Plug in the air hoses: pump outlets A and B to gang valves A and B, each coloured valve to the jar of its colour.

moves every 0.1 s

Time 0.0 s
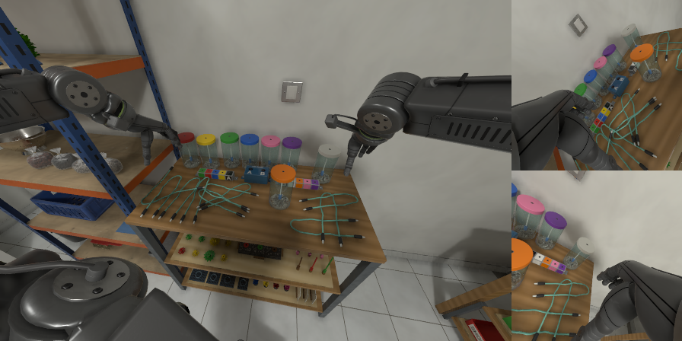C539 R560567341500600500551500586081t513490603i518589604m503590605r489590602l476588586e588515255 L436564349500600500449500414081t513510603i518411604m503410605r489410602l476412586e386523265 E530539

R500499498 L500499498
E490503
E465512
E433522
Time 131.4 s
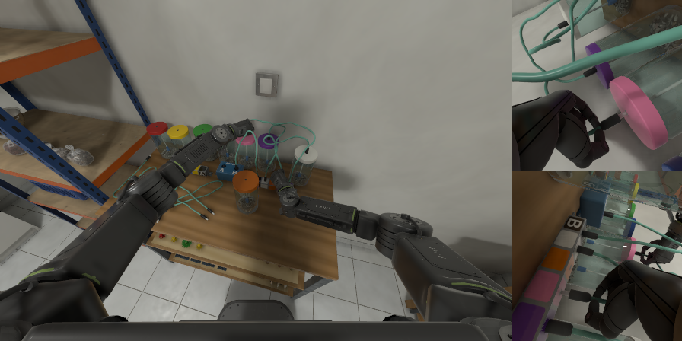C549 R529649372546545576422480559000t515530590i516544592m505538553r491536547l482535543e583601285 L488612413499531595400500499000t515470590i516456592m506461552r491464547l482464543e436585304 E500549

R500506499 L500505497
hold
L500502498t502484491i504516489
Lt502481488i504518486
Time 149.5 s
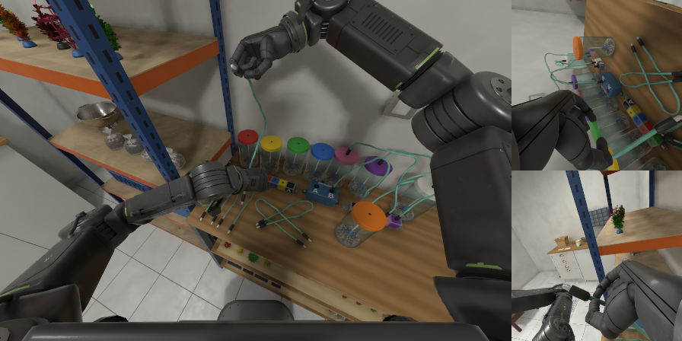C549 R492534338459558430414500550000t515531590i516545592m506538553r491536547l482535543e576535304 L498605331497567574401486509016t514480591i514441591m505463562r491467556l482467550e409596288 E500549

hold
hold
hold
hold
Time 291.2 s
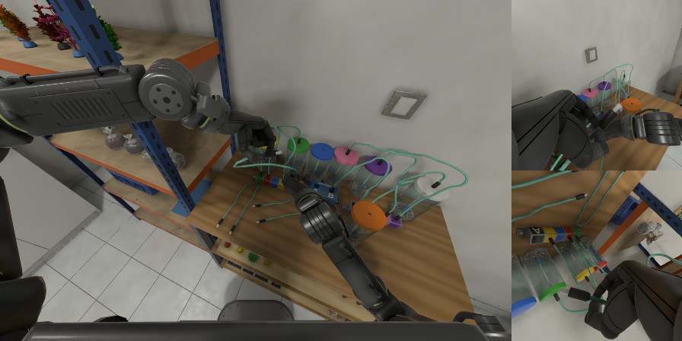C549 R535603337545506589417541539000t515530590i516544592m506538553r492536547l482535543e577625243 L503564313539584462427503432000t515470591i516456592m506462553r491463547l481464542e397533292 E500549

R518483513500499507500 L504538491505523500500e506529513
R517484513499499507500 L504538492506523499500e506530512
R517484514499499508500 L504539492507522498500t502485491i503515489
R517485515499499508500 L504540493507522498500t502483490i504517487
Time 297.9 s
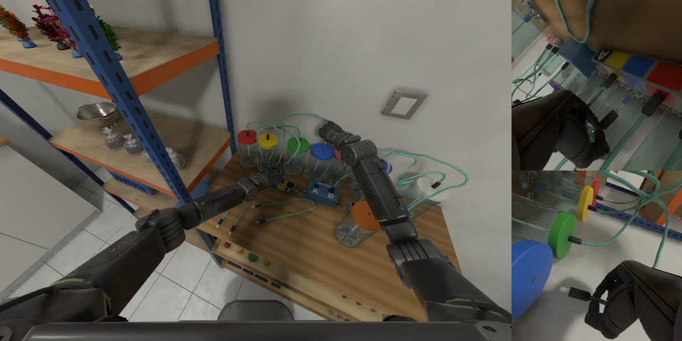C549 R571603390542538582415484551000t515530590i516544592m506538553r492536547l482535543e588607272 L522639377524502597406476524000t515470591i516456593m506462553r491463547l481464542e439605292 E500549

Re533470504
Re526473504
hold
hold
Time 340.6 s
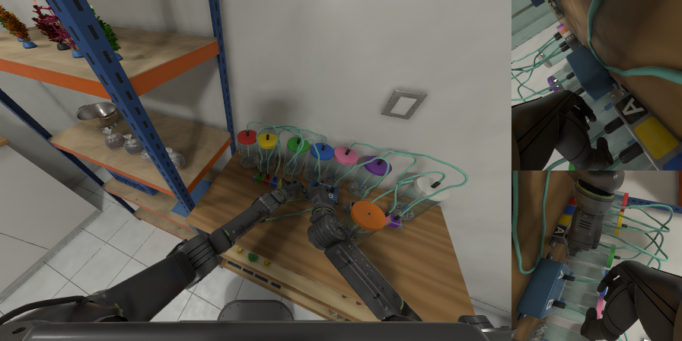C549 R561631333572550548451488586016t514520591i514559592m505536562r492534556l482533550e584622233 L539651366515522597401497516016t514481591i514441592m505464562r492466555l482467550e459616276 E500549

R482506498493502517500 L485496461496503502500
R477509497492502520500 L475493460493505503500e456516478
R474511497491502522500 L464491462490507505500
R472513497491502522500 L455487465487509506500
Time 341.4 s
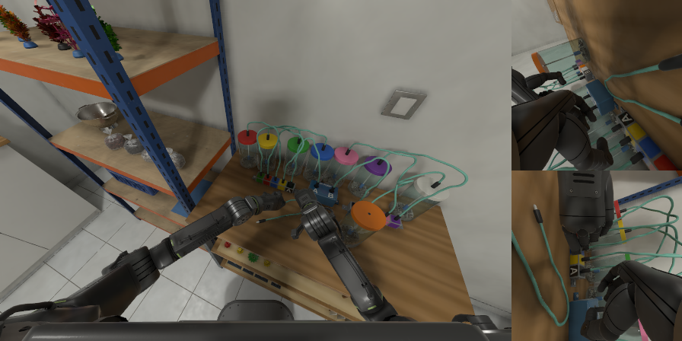C549 R544640332542585532461484591016t514520591i514559592m505536562r492534556l482533550e573626236 L517645344524543587405491531016t514481591i514441592m505464562r492466555l482467550e421616272 E500549

R471516496490502522500 L450473477487509507500e442463511
R471516496490502522500 L451471476488508507500
R471516496490502522500 L452469477490508507500
R472516497490501522500 L455471478491507506500
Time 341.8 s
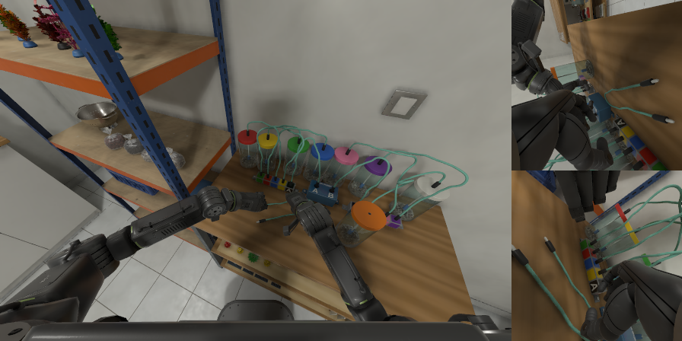C549 R532647330515597519468486594016t514520591i514559592m505536562r492534556l482533550e567628237 L498635334528558576411487543016t514481591i514441592m505464562r492466555l482467550e402603275 E500549

R473515497489502522500 L460474481492506505500
R474515498489502522500e495500507 L467479485494504504500
R475515497489502522500e503499509 L473483489495503504500
R477515498489502521500e503499508 L482489493
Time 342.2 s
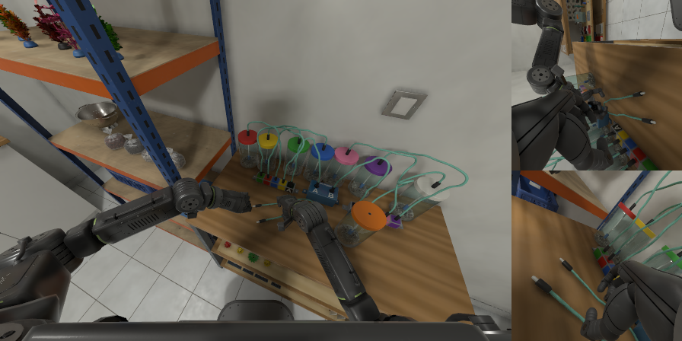C549 R522652330490599507473491596016t514520591i514559592m505536562r492534556l482533550e565628239 L486627328529565570414486549016t514481591i514441592m505464562r492466555l482467550e391593273 E500549

R479515498489502521500 L491493496
R482515498489502520500
R486513498491502518500e500500503 L499499499
R491512498493502515500e506498505
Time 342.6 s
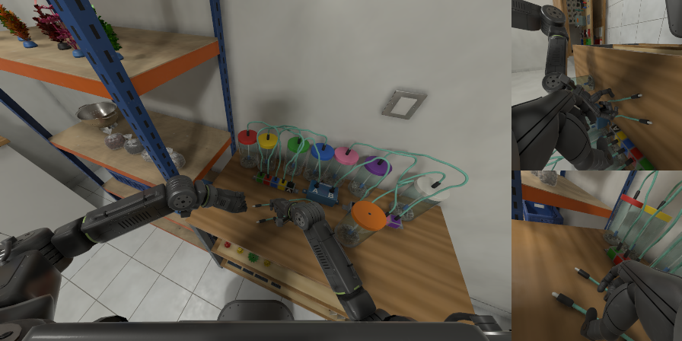C549 R514658329467594495477497597016t514520591i514559592m505536562r492534556l482533550e564628240 L483626328529567569415486550016t514481591i514441592m505464562r492466555l482467550e389591272 E500549

R495510499494501512500e510497505
R498508499496501509500e509498505
hold
hold
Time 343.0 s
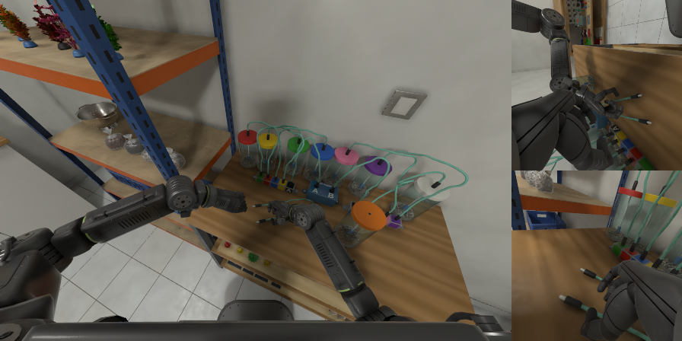C549 R513661328456589490478500598016t514520591i514559592m505536562r492534556l482533550e567628241 L483626328529567569415486550016t514481591i514441592m505464562r492466555l482467550e389591272 E500549

hold
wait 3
R501500499 L502500499
hold
R501500499
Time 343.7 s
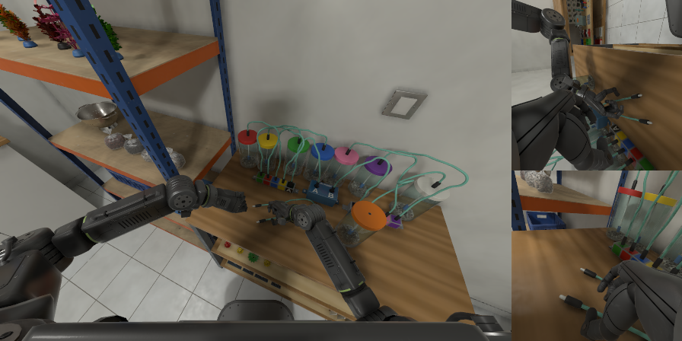C549 R513661328455589490479500598016t514520591i514559592m505536562r492534556l482533550e567628241 L483626328529567569415486550016t514481591i514441592m505464562r492466555l482467550e389591272 E500549

hold
hold
R496510497t500503500i500497500
R491520496500499501500t501505500i501495500
R492524496i501495500
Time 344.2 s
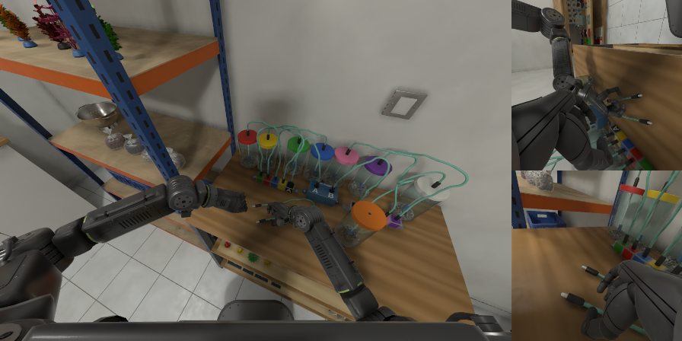C549 R512664328455589490478500598012t514522591i514557592m505536562r492534556l482533550e566628241 L483626328529567569415486550016t514481591i514441592m505464562r492466555l482467550e389591272 E500549

R496521498t500503500i500495500
R499513499500500500500i500495500
Rt500501500i501495500
Rt500502500i501495500
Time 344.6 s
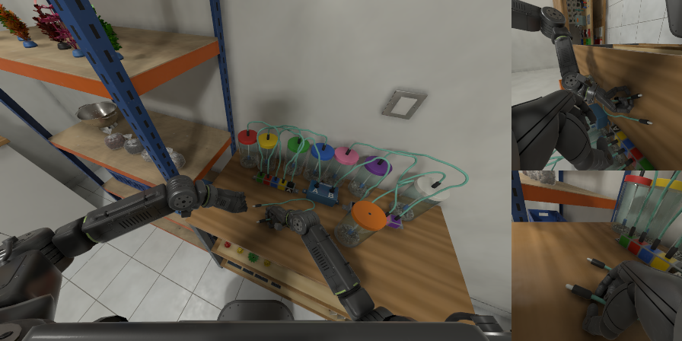C549 R510669328455589490478500597006t515525591i515551592m505536562r492534556l482533550e565628241 L483626328529567569415486550016t514481591i514441592m505464562r492466555l482467550e389591272 E500549

Rt500503500i501495500
Rt499503500i500495500
Rt499503500i500495500
Rt500504500i501495499
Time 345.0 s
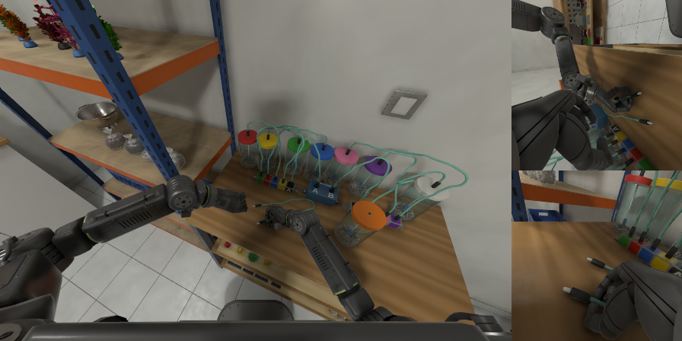C549 R510669328455589490478500598000t515528591i516545592m505536562r492534556l482533550e565628241 L483626328529567569415486550016t514481591i514441592m505464562r492466555l482467550e389591272 E500549

Rt500504500i501495499
Rt500505500i501495498
Rt500501499i500498499
Rt501513493i502488491m500500499r500500498l500500499
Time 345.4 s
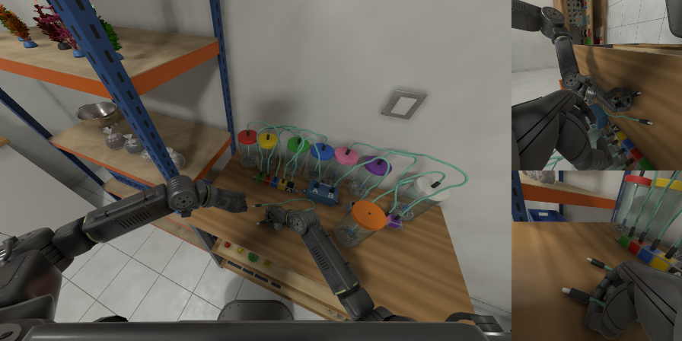C549 R510669328455589490478500598000t515529591i516544593m505536562r492534556l482533550e565628241 L483626328529567569415486550016t514481591i514441592m505464562r492466555l482467550e389591272 E500549

Rt503523484i505479481m500500497l500500498
Rt505529476i507475473r500500497l501500498
Rt505529477m500500497l501500498
R501498499i507475474m500500497r500500498l501500498
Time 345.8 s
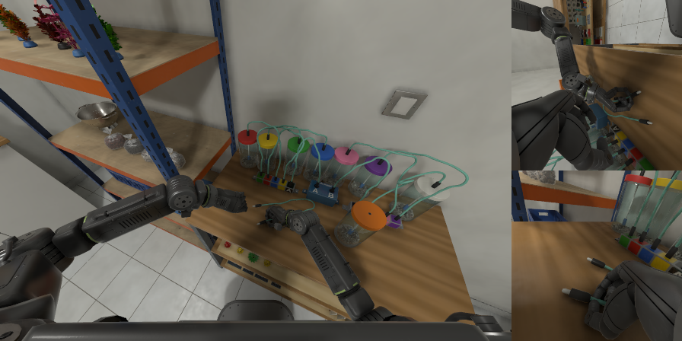C549 R510669328455589490478500598000t515530590i516544592m505537559r492534553l483533548e565628241 L483626328529567569415486550016t514481591i514441592m505464562r492466555l482467550e389591272 E500549

R501485499r500500498l500500498
R501469499500499501500t504526479i507475476m500500497r500500498l500500498
R501453499500499502500t504523484i506477481r500500498l500500498
R501443499501498503500t503519488i505480485m500500498r500500498
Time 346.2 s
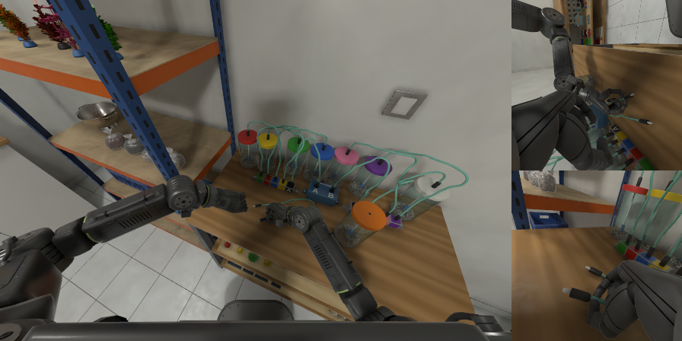C549 R510663328455588489477500597000t515531590i516544592m506537556r492533551l482533546e567628241 L483626328529567569415486550016t514481591i514441592m505464562r492466555l482467550e389591272 E500549

R501438499501498505500t502519488m500500498r500500498l500501498
R501436499501497506500t503522485i505479482m500500498r500501498
R501436499501496507500t504524482i506477479m500501498e521490523
R501436499501496507500t504527479i507475476l500501499e534483531
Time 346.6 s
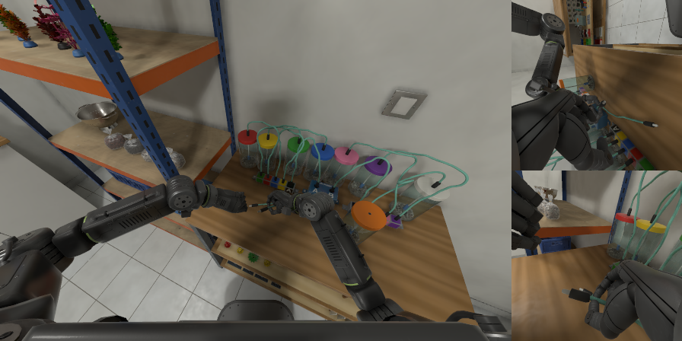C549 R511639328449586489475497597000t515530591i516544592m506537553r492534548l482534544e571626246 L483626328529567569415486550016t514481591i514441592m505464562r492466555l482467550e389591272 E500549

R501436499501495508500t505528476i507474472r500501499e544475536
R502437499500494509500e545470537
R502437498500494511500e536471534
R502436499501493512500i507473473r499501499e531471531 L502499498
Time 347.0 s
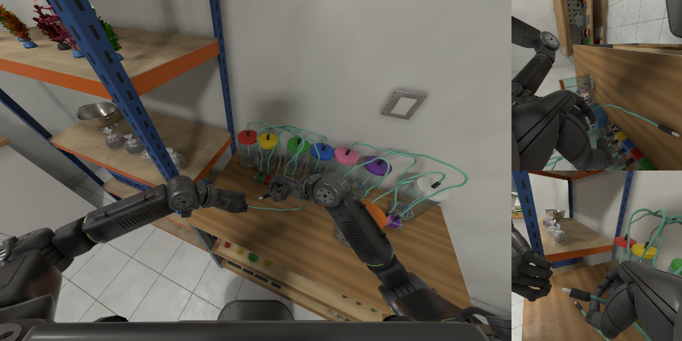C549 R511618328442580487469493595000t515531590i516545592m506538552r492535547l482535543e585618257 L483626328529567569415486550016t514481591i514441592m505464562r492466555l482467550e389591272 E500549

R501436499501492513500t505527477e522475528 L511499496
R501436499501491513500e515477527 L522498494
R501437499501490514500i507473473r500501500e515475527 L538498491
R502437500500489514500e511476527 L549498488
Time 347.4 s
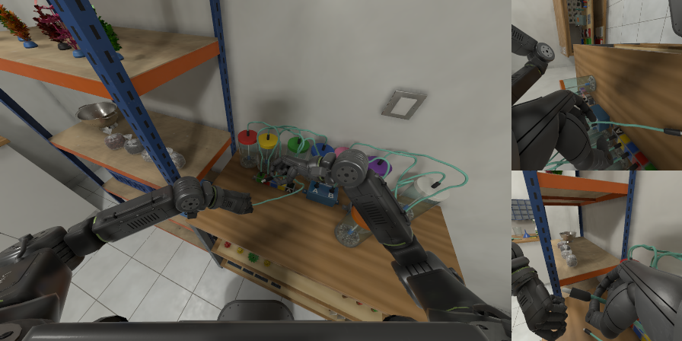C549 R511595328432571482462487591000t515531590i516545592m506538552r491536547l482535543e592609267 L490626326529567568415486550016t514481591i514441592m505464562r492466555l482467550e394594275 E500549

R502437500498488514500e505475530 L556497486
R503437501496487512500e507468533 L557496484
R504436501492487507500e514453536 L552496484
R507438501489489502500e519440536 L545496485
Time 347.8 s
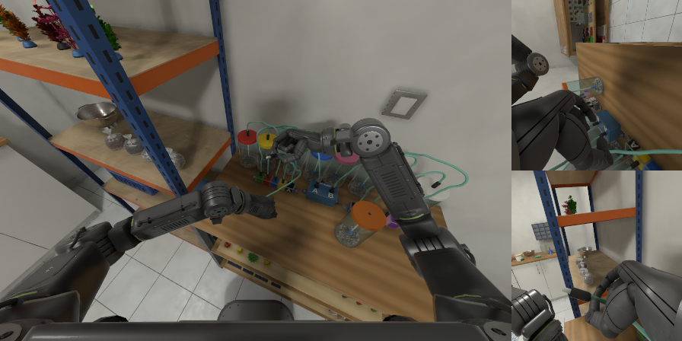C549 R511576328427561471452484586000t515531590i516545592m506538552r491536547l482535543e595597278 L506625322529567568415485550016t514481591i514441592m505464562r492466555l482467550e408603281 E500549

R511445500487492498500e519438529 L535497491
R513454500488495496500e517444520 L526499496
R513466500492497496500e514455511 L516500499
R511476499t504526479i507474475e511469504
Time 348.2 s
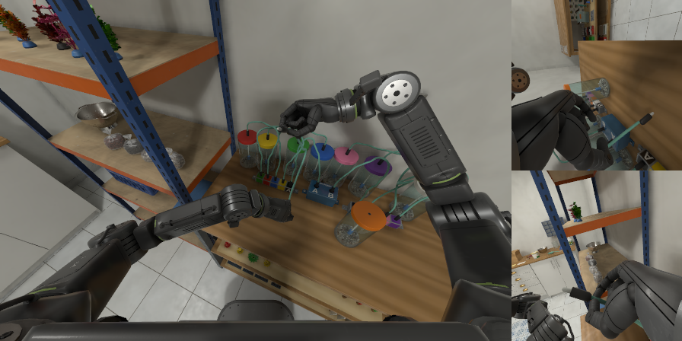C549 R515557328432558455444498583000t515531590i516545592m506538552r491536547l482535543e601578286 L519625319529567569415485550016t514481591i514441592m505464562r492466555l482467550e418606284 E500549

R507486499498499499500t504523483i506476480m500501499r500501499l500501499e508481500
Rt503519488i505480485m500501498r500501498
Rt502515491i504483489 L499499499
Rt502515491m500499500
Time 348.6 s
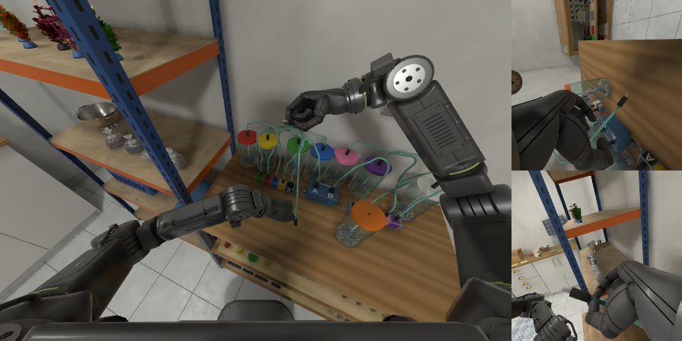C549 R517554328433557453443500582000t515531591i516544592m506539551r492537546l481536542e603573286 L519625319529567569415486550016t514481591i514441592m505464562r492466555l482467550e418606284 E500549

Rr500500501
Rm500500501l500500501
Rm500500501
hold
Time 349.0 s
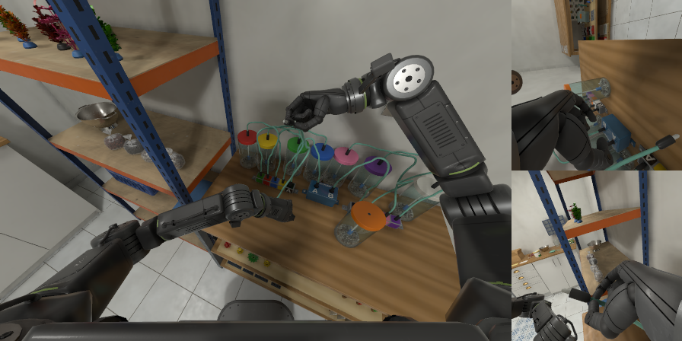C549 R517554328433557453443500582000t515530591i516544592m506538552r492537547l481536542e603573286 L519625319529567569415486550016t514481591i514441592m505464562r492466555l482467550e418606284 E500549

L498499499
R498500498
hold
Rr500499500
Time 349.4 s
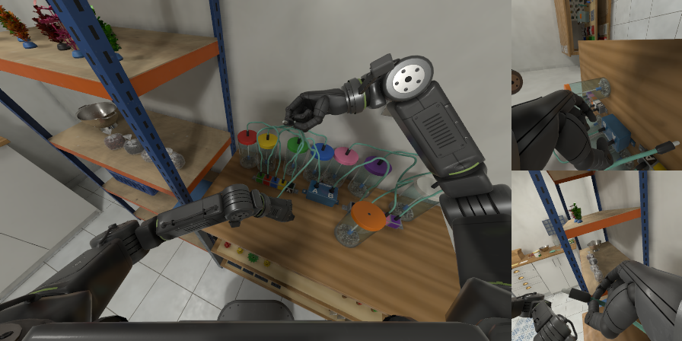C549 R517554328433557453443500582000t515530591i516544592m506538552r492537547l481536543e603573286 L519625320529567569415486550016t514481591i514441592m505464562r492466555l482467550e418606284 E500549

R499499499
hold
hold
hold
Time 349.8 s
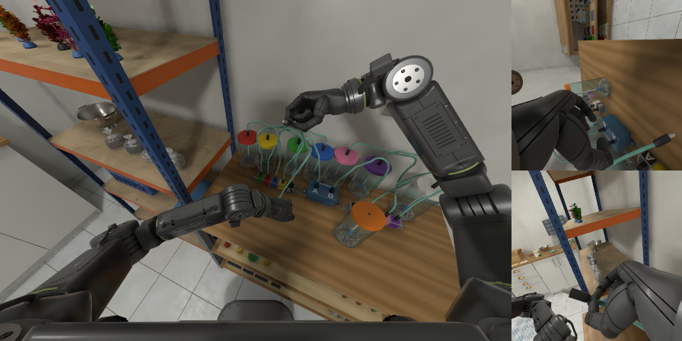C549 R517554328433557453443500582000t515530591i516544592m506538552r492536547l481536543e603573286 L519625320529567569415486550016t514481591i514441592m505464562r492466555l482467550e418606284 E500549

hold
hold
hold
hold
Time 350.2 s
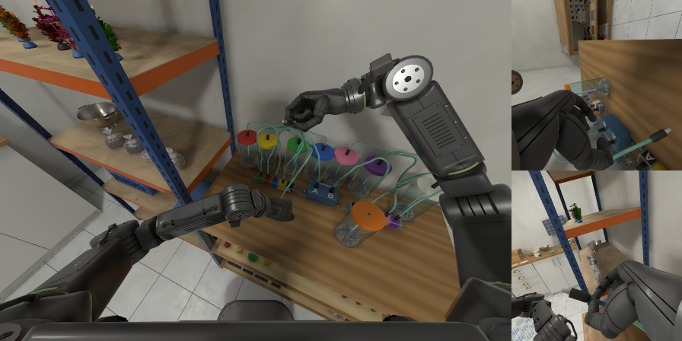C549 R517554328433557453443500582000t515530591i516544592m506538552r492536547l481536543e603573286 L519625320529567569415486550016t514481591i514441592m505464562r492466555l482467550e418606284 E500549

hold
hold
hold
hold
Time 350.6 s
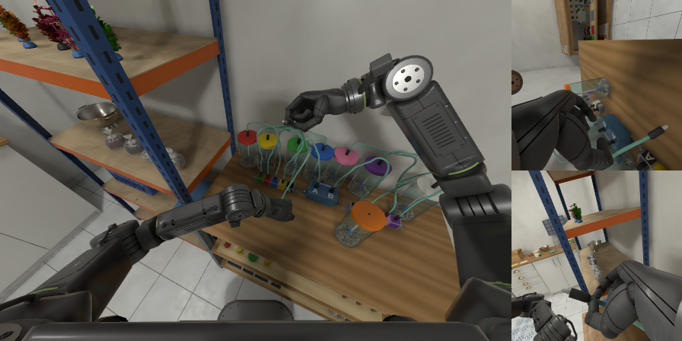C549 R517554328433557453443500582000t515530591i516544592m506538552r492536547l481536543e603573286 L519625320529567569415486550016t514481591i514441592m505464562r492466555l482467550e418606284 E500549

hold
hold
hold
hold
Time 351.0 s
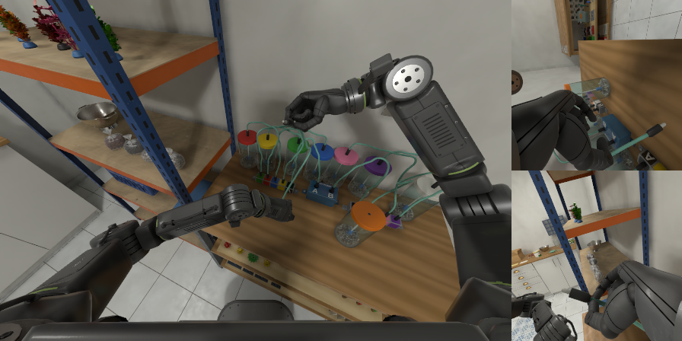C549 R517554328433557453443500582000t515530591i516544592m506538552r492536547l481536543e603573286 L519625320529567569415486550016t514481591i514441592m505464562r492466555l482467550e418606284 E500549

hold
hold
hold
hold
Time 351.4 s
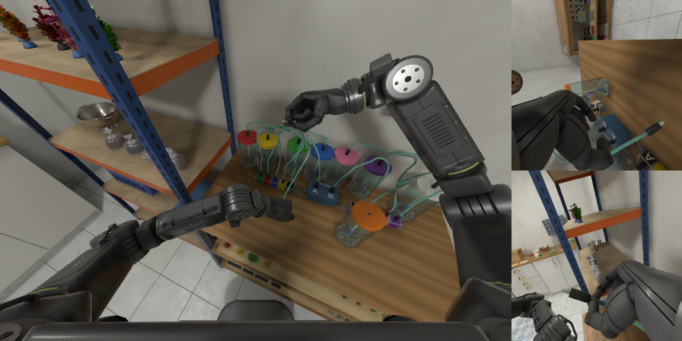C549 R517554328433557453443500582000t515530591i516544592m506538552r492536547l481536543e603573286 L519625320529567569415486550016t514481591i514441592m505464562r492466555l482467550e418606284 E500549

hold
hold
hold
hold
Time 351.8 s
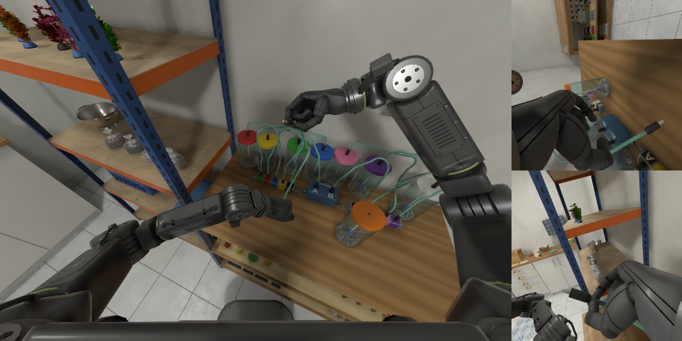C549 R517554328433557453443500582000t515530591i516544592m506538552r492536547l481536543e603573286 L519625320529567569415486550016t514481591i514441592m505464562r492466555l482467550e418606284 E500549

hold
hold
hold
hold
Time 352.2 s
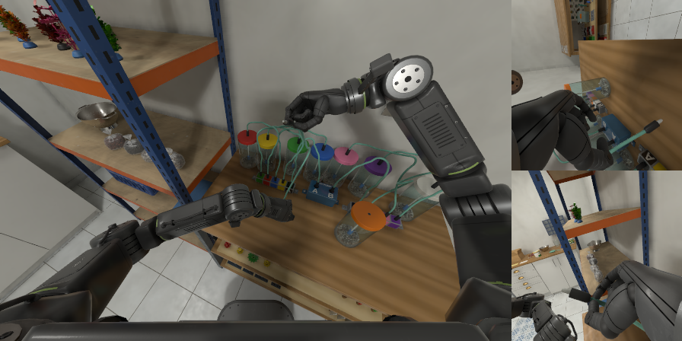C549 R517554328433557453443500582000t515530591i516544592m506538552r492536547l481536543e603573286 L519625320529567569415486550016t514481591i514441592m505464562r492466555l482467550e418606284 E500549

hold
L498508501498500499500
L496517505496500499500
L495529511493500499500
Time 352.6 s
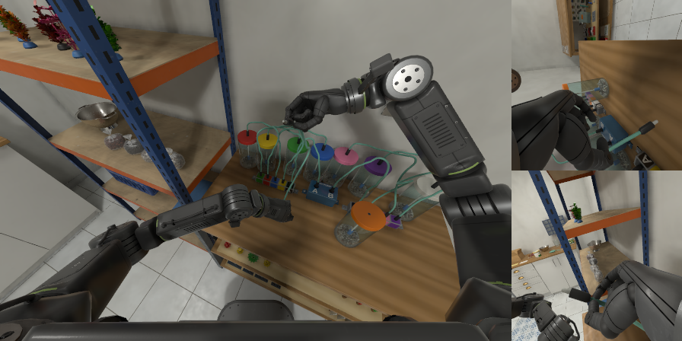C549 R517554328433557453443500582000t515530591i516544592m506538552r492536547l481536543e603573286 L519629321529569566415488550016t514481591i514441592m505464562r492466555l482467550e418607283 E500549

L495535516492499499500
L497532516493499499500
L499523513495499499500
L500512508497500499500
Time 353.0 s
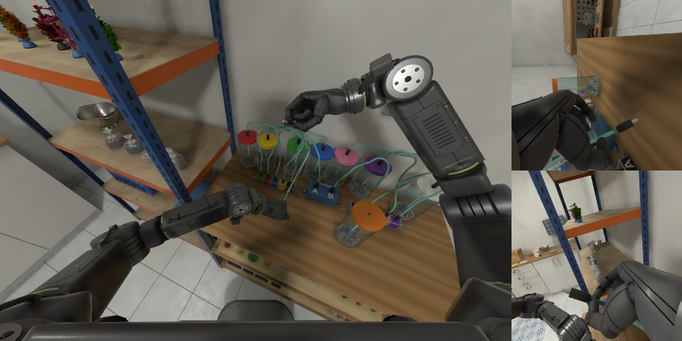C549 R517554328433557453443500582000t515530591i516544592m506538552r492536547l481536543e603573286 L518639326529574561414493550016t514481591i514441592m505464562r492466555l482467550e418607283 E500549

hold
hold
hold
hold
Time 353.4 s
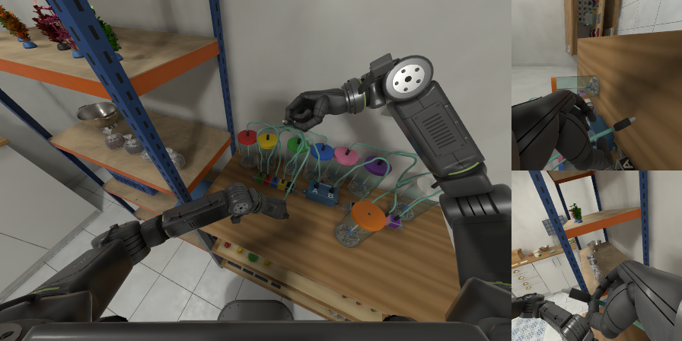C549 R517554328433557453443500582000t515530591i516544592m506538552r492536547l481536543e603573286 L518640327530574560414494551016t514481591i514441592m505464562r492466555l482467550e419607284 E500549

L502512503500500498500t500495500i500505500
L505522507500500497500
L507523511i500505500
L507515512i501505500
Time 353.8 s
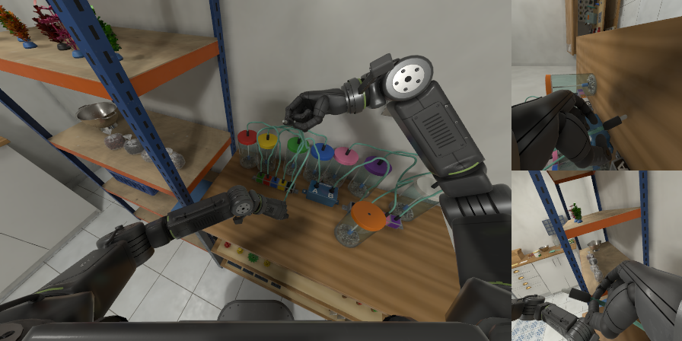C549 R517554328433557453443500582000t515530591i516544592m506538552r492536547l481536543e603573286 L520645329532573560414496551009t514476591i515446592m505464562r492466555l482467550e421608283 E500549

L505507509t500498500i500505500
Lt500498500i500505500
Lt500497500i500505500
Lt500497500i500505500
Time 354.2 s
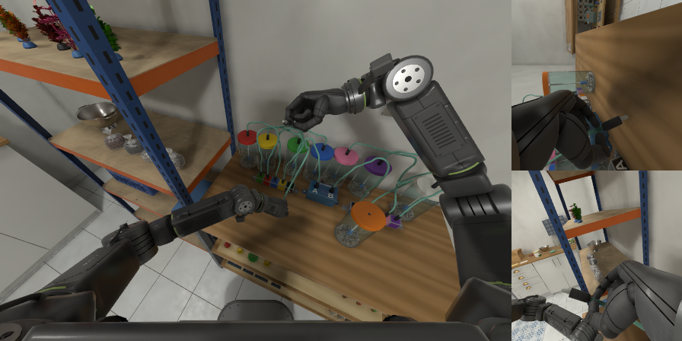C549 R517554328433557453443500582000t515530591i516544592m506538552r492536547l481536543e603573286 L521647331532573560414496551003t514473591i515452592m505464562r492466555l482467550e423608284 E500549

Lt500497500i501505500
Lt500496499i501505499
Lt500496500i501505499
Lt500495500i500505499
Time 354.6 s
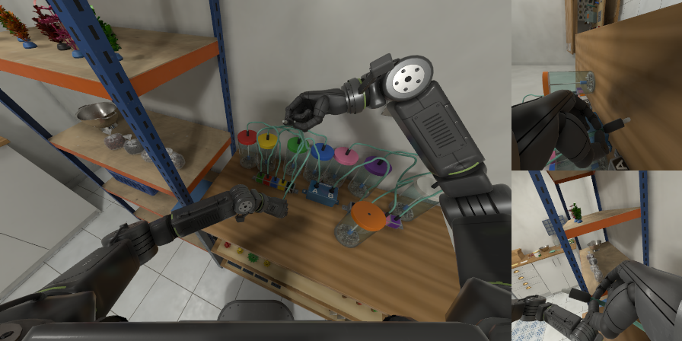C549 R517554328433557453443500582000t515530591i516544592m506538552r492536547l481536543e603573286 L521647331532573560414496551000t515471591i516456593m505464562r492466555l482467550e423608284 E500549

Lt500495499i501505498
Lt501494497i501506496
Lt502485490i503514489m500500498r500500498l500500499
Lt503477483i505521481m500500497l501500498
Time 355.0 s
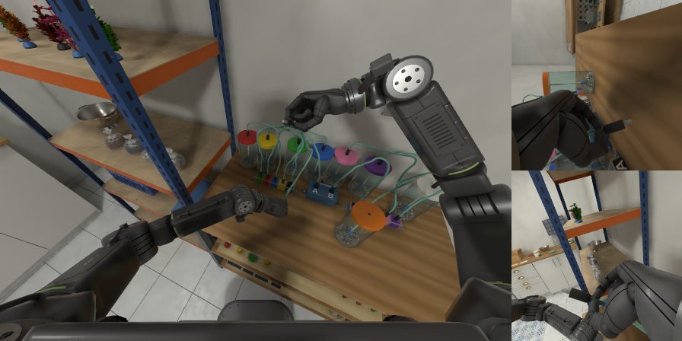C549 R517554328433557453443500582000t515530591i516544592m506538552r492536547l481536543e603573286 L521647331532573560414496551000t515470592i516456593m505464561r492466554l482467549e423608284 E500549

Lt504475480i506523478r500500497
Lt504475481m500500497l501500498
Lr500500498l500500498
Lm500500497r500500498l500500498
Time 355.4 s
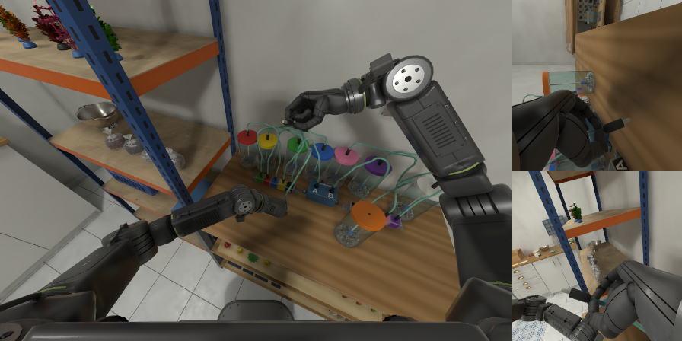C549 R517554328433557453443500582000t515530591i516544592m506538552r492536547l481536543e603573286 L521647331532573560414496551000t515469591i516456593m505463558r492467552l482467547e423608284 E500549

Lr500500498l500500498
Lm500500497r500500498
R504500496501500499500 L497496500r500500498l500499498
R514502491502500497500e515490488 L493488501m500500498r500499498
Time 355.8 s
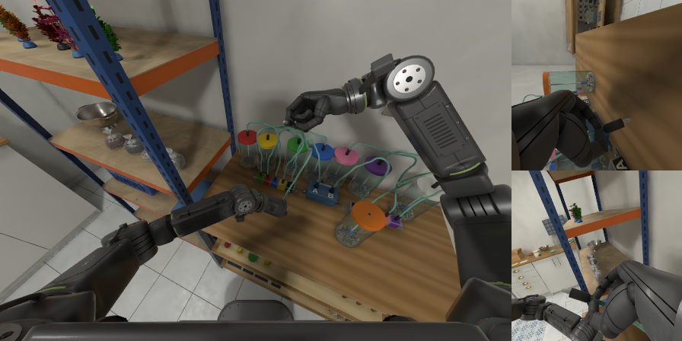C549 R518554327433558453443500582000t515530591i516544592m506538552r492536547l481536543e603573285 L521647331532573560414496551000t515469591i516456593m506463555r492467549l482466544e423608284 E500549

R526507484504499493500e525485477 L492480502500500499500m500499498
R538514476507497488500e533478466 L496472501501501498500r500499499l500499499
R545522471509496484500t502517489i504483487e534480458 L504469500502503497500
R548528469511495481500t503520487i505481484e532482454 L513470497502504497500r500499499
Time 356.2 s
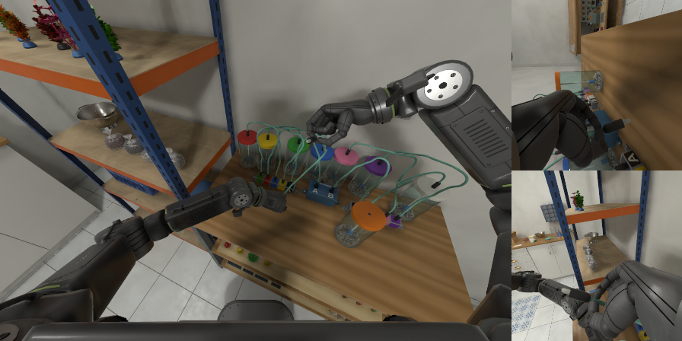C549 R531560320443570457441502581000t515530591i516544592m506538552r492536547l481536543e614567275 L520638332535572560415497552000t515469591i516456593m506462553r492466548l482465543e420605286 E500549

R548532469511495481500t503522485i505479482e529484450 L519473494502504497500
R548533470512494481500t504525482i506477479e526482447 L524476492502504496500
R548534472512494481500t504527479i507476476e522477445 L527478491502504496500r499499499
R549533473513494481500t505529476i507474472 L530481490502505496500
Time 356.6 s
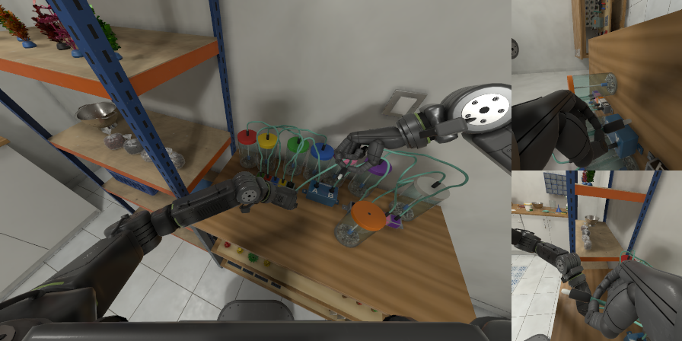C549 R546570311460584464437503578000t515530591i516544592m506538552r492536547l481536543e623560256 L528630330540569560417499556000t515469591i516456593m506462553r492465547l482465543e424604289 E500549

R550532475513494482500 L531482489503505496500
R551532476514494482500 L532483489503505496500
R552531479514494482500 L533483489503505496500
R552530481515494483500 L533483489502505496500
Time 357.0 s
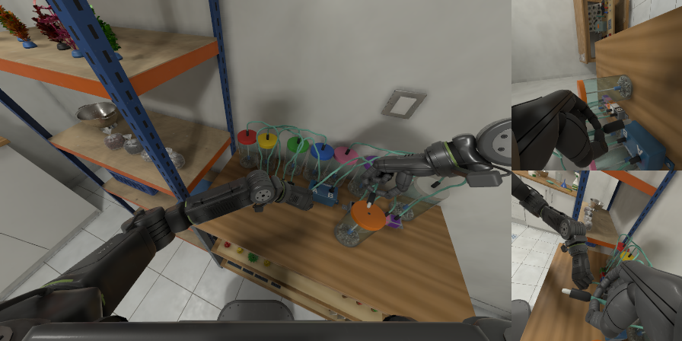C549 R567584303484596479433505574000t515532590i516545592m506538552r492536547l481536543e626545234 L540623327547565559421501561000t515469591i516456593m506462553r491464547l482465543e432604292 E500549

R553530485516494483500 L533484489502505495500
R553530488517494484500 L532484489503505495500
R552529492518494484500 L532484489503505495500
R550529495518495484500 L532484489503505496500
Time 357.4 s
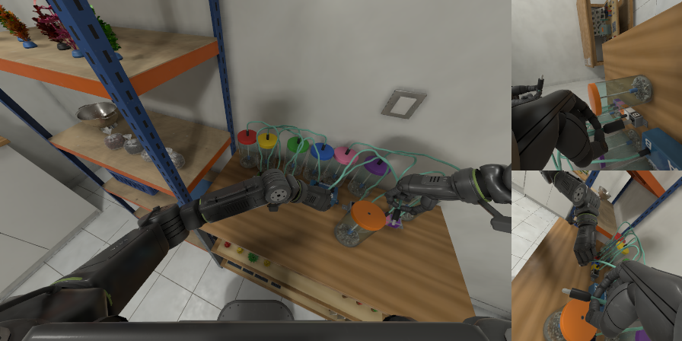C549 R583593301500600496429503570000t515532590i516545592m506538552r492536547l481536543e622534218 L551619324553561558424503565000t515469591i516456593m506462553r491464547l482465543e441603294 E500549

R548528499519496485500 L531484489503505496500
R545529503519496485500 L530484490503505496500
R542529507519496486500 L529483490503505495500
R538530511520497486500 L529483491502505495500
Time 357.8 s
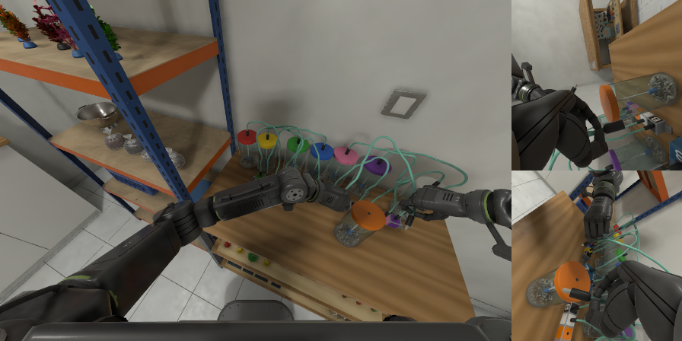C549 R602605303519596521425500567000t515532590i516545592m506538552r492536547l481536543e620533212 L563613320560556557429505570000t515469591i516456593m506462553r491464547l482465543e450601295 E500549

R535531515520498487500 L528482490502505496500e523487506
R531532518521498487500 L527482490503505496500e521481510
R526533522521499488500 L526483491503505496500e519477513
R522535526521500488500 L525484492503505496500e519475513
